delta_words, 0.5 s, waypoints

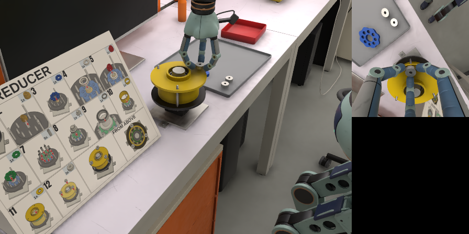R 65 515 902, -1 100 0, -18 0 -98, 27, tips 0 -21 146, 19 12 147, -19 10 147. Base. Camera 657, 0 61 79, 100 0 0

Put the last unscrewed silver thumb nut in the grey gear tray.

R right 0 cw 65 open 1t500500500i500500500m500500500 B500500500
